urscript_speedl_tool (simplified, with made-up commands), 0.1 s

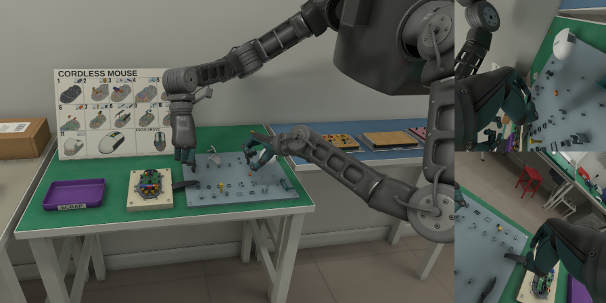R -89 493 792, -4 98 19, 17 19 -97, 3, tips 17 34 106, 18 60 108, 6 44 74, -10 40 66. L 83 523 843, -61 79 3, 27 24 -93, 10, tips 18 -30 106, 17 -65 108, 6 -44 74, -10 -40 66. Base. Camera 587, 2 50 87, 100 -5 0

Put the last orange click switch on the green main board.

right: speedl(in_tool([0.000, 0.000, 0.000, 0.00, 0.00, 0.00]), a=5)
right: rq_move(246)
right: set_thumb([0.000, 0.000, 0.000])
right: set_index([0.000, 0.000, 0.000])
right: set_middle([0.000, 0.000, 0.000])
right: set_ring([0.000, 0.000, 0.000])
left: speedl(in_tool([0.102, -0.036, 0.053, -0.10, -0.37, 0.78]), a=5)
left: rq_move(229)
left: set_thumb([0.000, 0.000, 0.000])
left: set_index([0.000, 0.000, 0.000])
left: set_middle([0.000, 0.000, 0.000])
left: set_ring([0.000, 0.000, 0.000])
set_base([0.000, 0.000, 0.00])
